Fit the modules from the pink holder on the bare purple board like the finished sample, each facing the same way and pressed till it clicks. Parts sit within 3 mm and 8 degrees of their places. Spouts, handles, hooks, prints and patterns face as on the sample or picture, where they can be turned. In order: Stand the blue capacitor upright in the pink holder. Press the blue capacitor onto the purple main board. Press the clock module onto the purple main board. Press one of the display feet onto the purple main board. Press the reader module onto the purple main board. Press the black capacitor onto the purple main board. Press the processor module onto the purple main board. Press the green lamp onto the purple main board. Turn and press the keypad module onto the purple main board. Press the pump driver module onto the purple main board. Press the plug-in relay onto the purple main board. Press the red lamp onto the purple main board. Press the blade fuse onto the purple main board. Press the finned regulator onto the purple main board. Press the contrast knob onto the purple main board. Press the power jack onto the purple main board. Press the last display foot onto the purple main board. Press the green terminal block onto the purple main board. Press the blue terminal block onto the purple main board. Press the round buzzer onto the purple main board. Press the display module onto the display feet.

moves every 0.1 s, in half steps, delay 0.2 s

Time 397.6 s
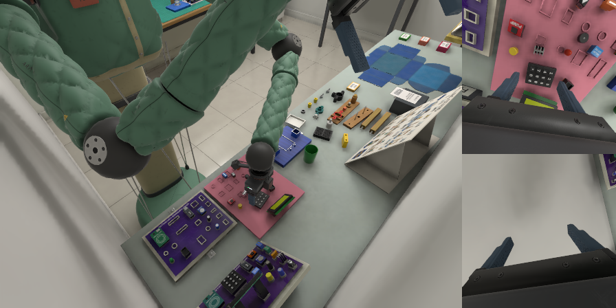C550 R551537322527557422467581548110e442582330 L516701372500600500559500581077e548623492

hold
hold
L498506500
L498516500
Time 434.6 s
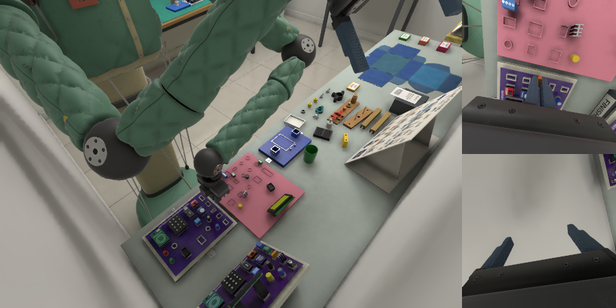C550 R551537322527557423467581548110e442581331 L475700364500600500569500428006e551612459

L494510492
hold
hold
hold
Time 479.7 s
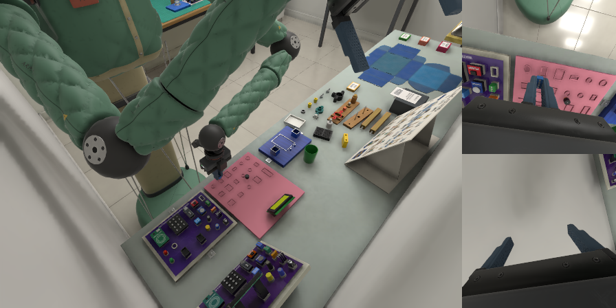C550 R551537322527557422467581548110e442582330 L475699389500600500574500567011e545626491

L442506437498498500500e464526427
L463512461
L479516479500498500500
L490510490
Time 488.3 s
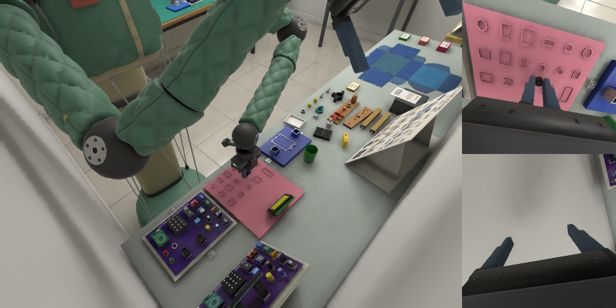C550 R551537322527557422467581548110e442582330 L504700396500600500572500569015e555614505

L408488404e463546385
L406496402e455548385
L408496404e449544387
L408496406e445538389
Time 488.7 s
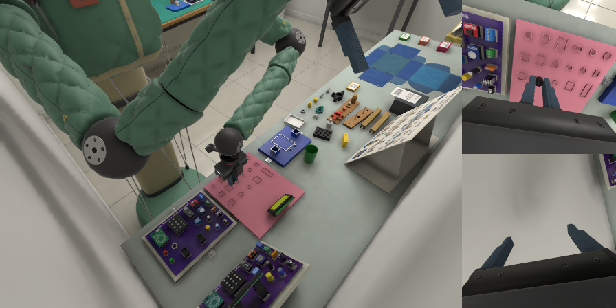C550 R551537322527557423467581548110e442582330 L488695378500600501572500569015e548623483

L410496406e441532389
L408498404e435528388
L406498404e429524390
L410498408e429518396
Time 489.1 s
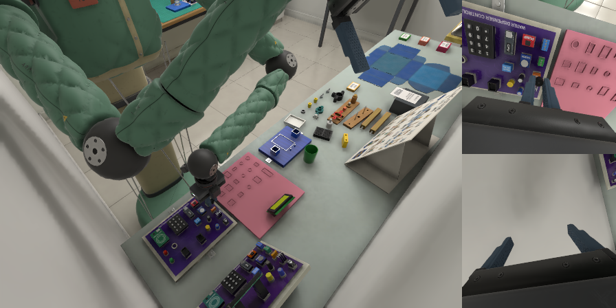C550 R551537322527557423467581548110e442581331 L469695358500600500572500569015e535630459

L414500410e430514402
L422504418e432508412
L436514436
L453524455
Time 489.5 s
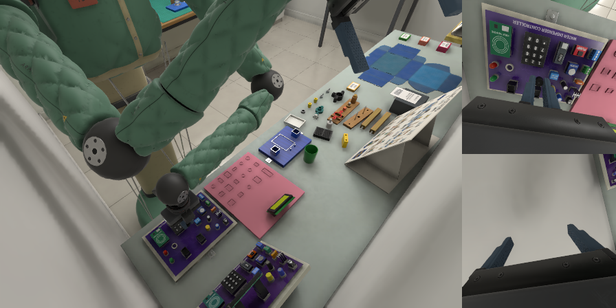C550 R551537322527557423467581548110e442581331 L451696338500600501572499569015e520633439

L473530475
L488526488
L496516498
hold
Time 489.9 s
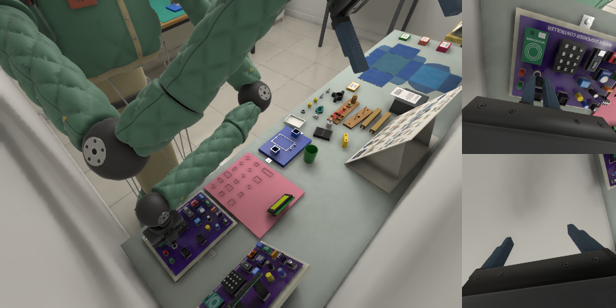C550 R551537322527557423467581548110e443581331 L442701329500600501572499569015e512635433

hold
hold
hold
hold
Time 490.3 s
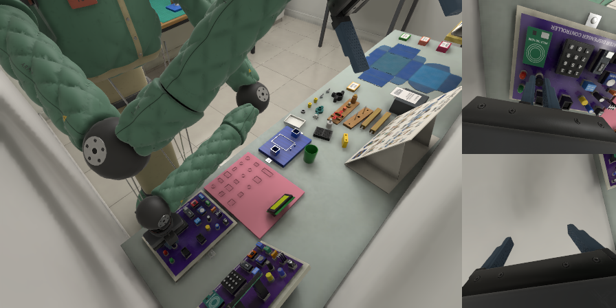C550 R551537322527557423467581548110e442581331 L442702329500600500572500569015e512636433

hold
L500498502
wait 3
L498502500
L498508500
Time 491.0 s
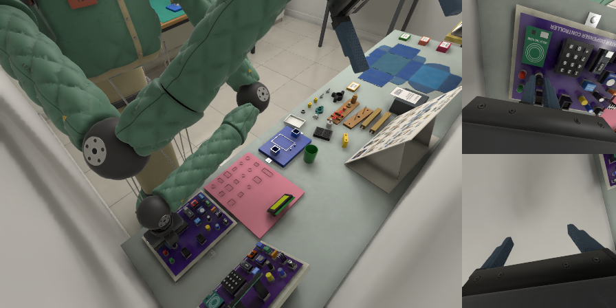C550 R551537322527557423467581548110e442581331 L442702329500600500572500569015e512636433

L498512500
L498514500
L498516502
L498522504
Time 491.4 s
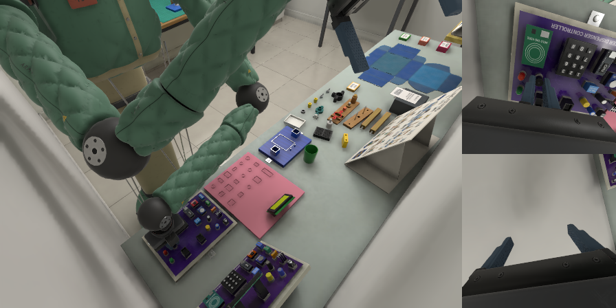C550 R551537322527557423467581548110e442581331 L442705329500600500572500569015e512636433

L500528504
L500532506
L500528506e496502496
L500526504
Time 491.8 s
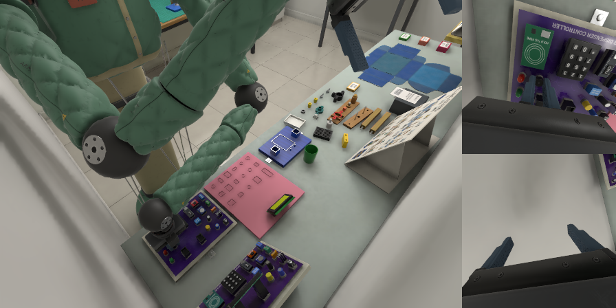C550 R551537322527557422467581548110e442581331 L442706329500600500572500569015e511637434

L498516504
L498508502
L498502502
L498496502
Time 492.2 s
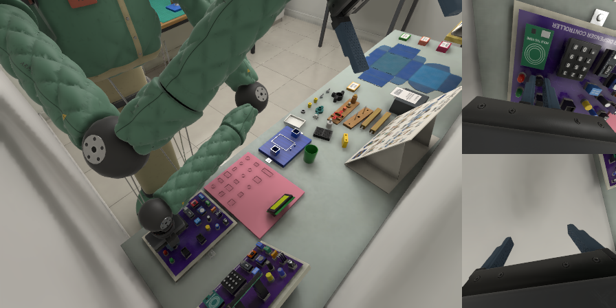C550 R551537322527557423467581548110e442582331 L442706329500600500572500569015e511636433

hold
hold
hold
hold
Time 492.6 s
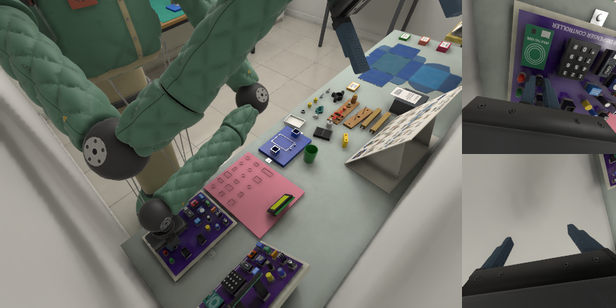C550 R551537322527557423467581548110e443581331 L442706329500600500572500569015e512636434

L498496500500500500510
L498498500
hold
hold
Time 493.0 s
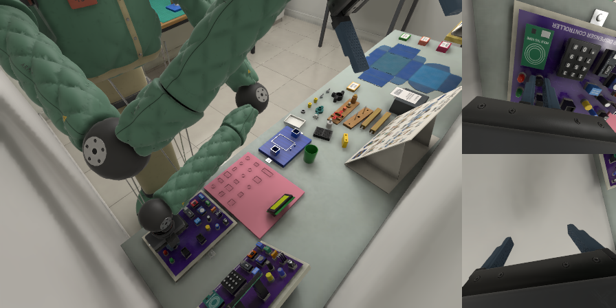C550 R551537322527557423467581548110e443581331 L442706329500600500572500569025e511636433

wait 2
L498482502
L502464504
L522444509
L548436519500500500540e548474513
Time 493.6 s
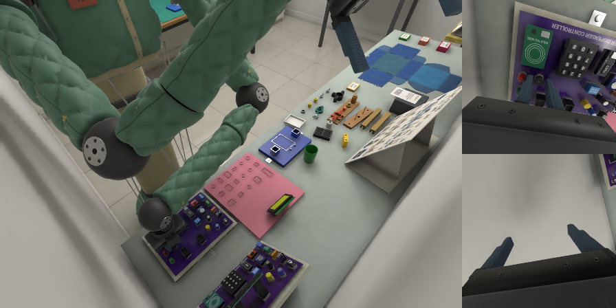C550 R551537322527557423467581548110e443581331 L443703329500600500572500569025e512636434

L583448530500502500540e569468532
L609470541500502500540e575470554
L621488547500502500540e574472566
L621494545500502500540e568472566
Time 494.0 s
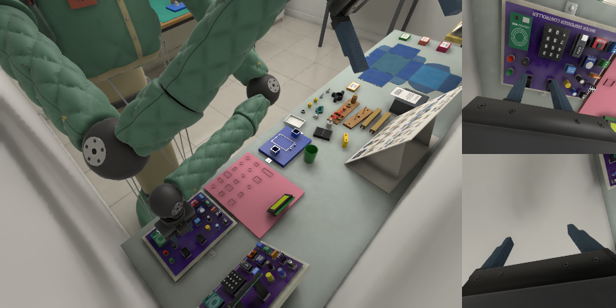C550 R551537322527557423467581548110e443581331 L459693335500600500573500569065e526630442

L625498547502500500524e566470568
L621498547502500500500e560470567
L621498545500502498500e558466567
L623498545e554464565
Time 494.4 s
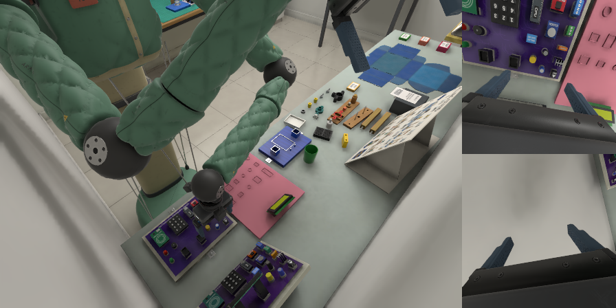C550 R551537322527557423467581548110e442581331 L485693345499600500573500568110e540624457

L621498545500502500500e548466563
L621498547e542466561
L615498543e535468553
L605498539e529470545
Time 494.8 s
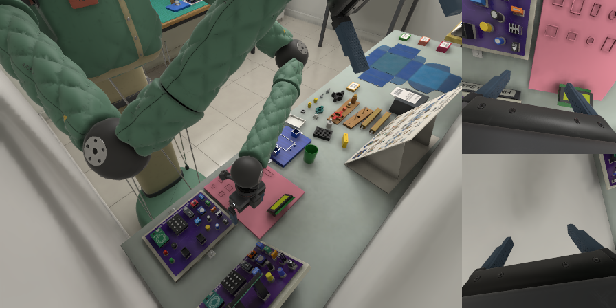C550 R551537322527557423467581548110e442582331 L511693354500600500574501567110e551616473

L589504534500502498500
L571506526
L544512517
L524514509
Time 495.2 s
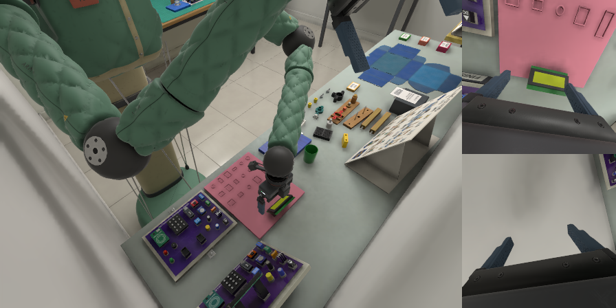C550 R551537322527557422467581548110e442582330 L531694361500600500575500566110e557611482

L508510506
hold
hold
hold
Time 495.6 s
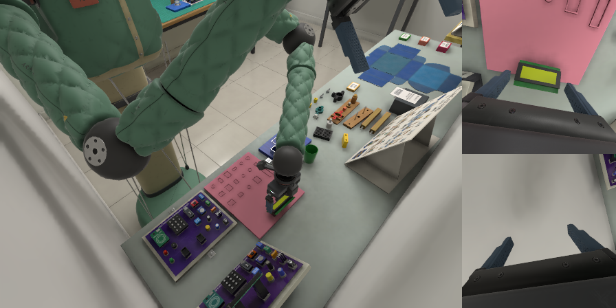C550 R551537322527557423467581548110e442582330 L535696363500600500575500566110e557611484

hold
hold
L496496500
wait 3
L496510500
L496524500
L496536500
L498536500
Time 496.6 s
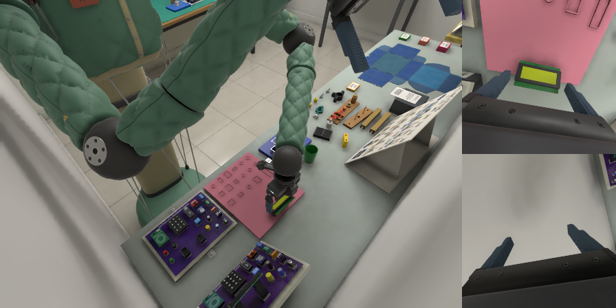C550 R551537322527557423467581548110e442582330 L534698363500600500575500566110e556612484

L498530500
L498518500500500500500
L498506500
hold
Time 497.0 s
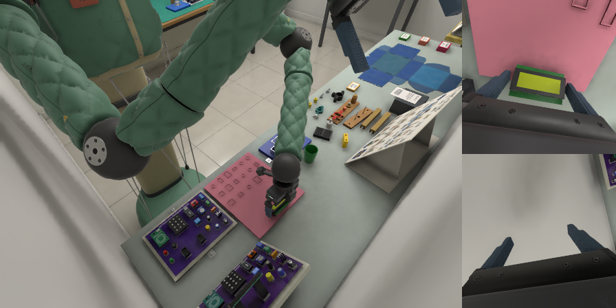C550 R551537322527557423467581548110e442582330 L534705363500600500575500566110e554615483

hold
L498498502500500500460
L498498500500500500460
L498496500500500500460
L496496500500500500460
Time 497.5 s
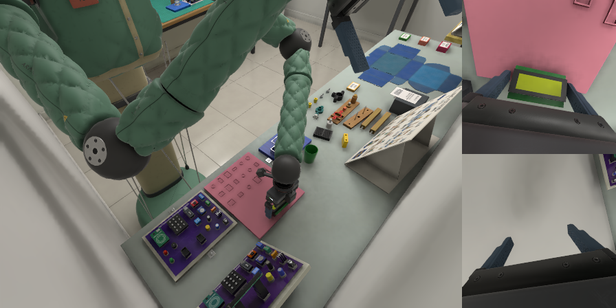C550 R551537322527557423467581548110e442582330 L534706363500600500575500566109e554615483

L496496502500500500490
L496496500500500500490
L498496500500500500490
hold
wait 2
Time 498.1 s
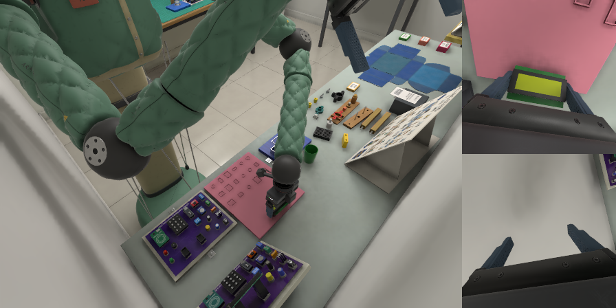C550 R551537322527557423467581548110e442582330 L534706363500600500575500566098e554615483

hold
L496480500e506492488
L492462498
L478440491
L454430481
L419440464
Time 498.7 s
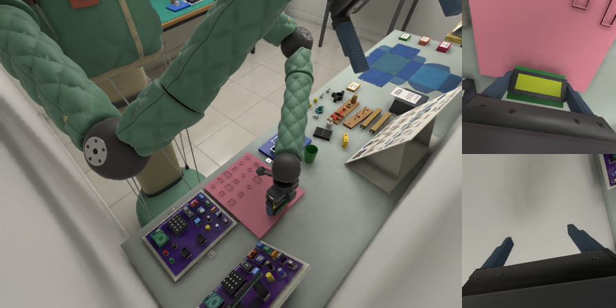C550 R551537322527557423467581548110e442582330 L534702362500600500575500566098e556613483

L393466453500498500500e472522431
L379484445e462530419
L379492445500498500500e456532417
L379498447e450536417
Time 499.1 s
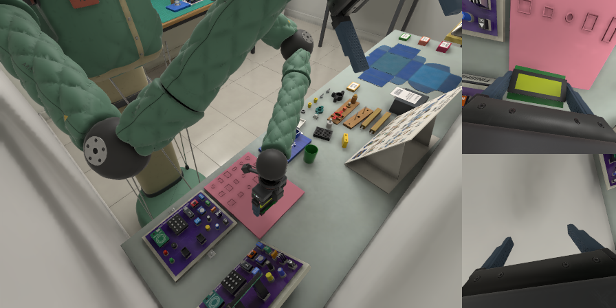C550 R551537322527557422467581548110e442582330 L516692354500600500574500567098e551616471

L379496447500498500500e444534415
L377496447e440532413
L381496447500498500500e436528416
L383498449e434526420
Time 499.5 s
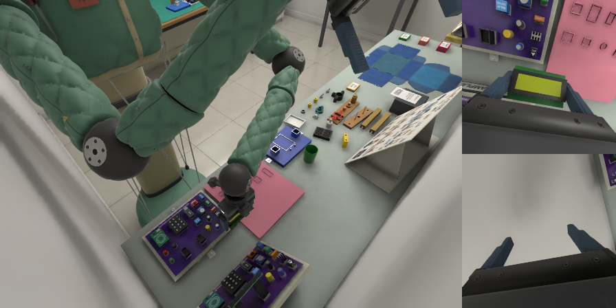C550 R551537322527557423467581548110e442581331 L491691343500600500573500568098e541623455

L395498453e438522428
L411502462498498500500e444518439
L427506470
L452512481
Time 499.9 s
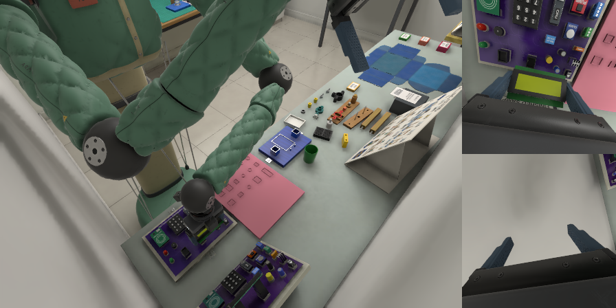C550 R551537322527557423467581548110e442581331 L468692332500600500573500568098e528628440

L470514489
L488510496
hold
hold
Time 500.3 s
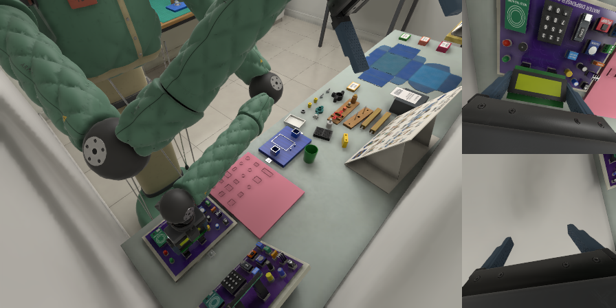C550 R551537322527557423467581548110e443581331 L459695328500600500572500569098e523630437

hold
L498502500
L498508500
L498512502
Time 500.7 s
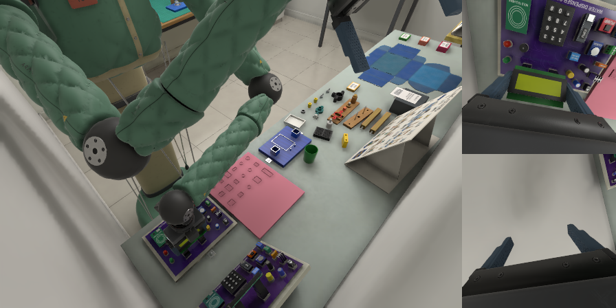C550 R551537322527557423467581548110e442581331 L459695328499600500572501569098e523630437

L498514502500500498500
L498516502
L498522502
L498530504
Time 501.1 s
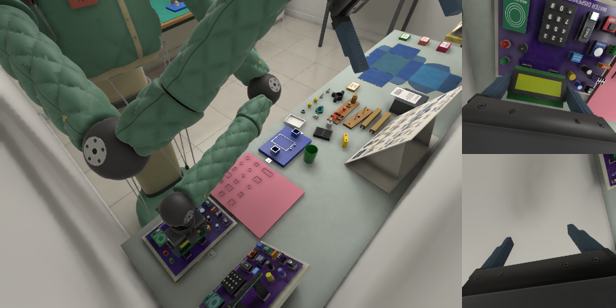C550 R551537322527557423467581548110e442581331 L459698328500600500572500569098e522631437

L498538504
hold
L498526504
L498516504
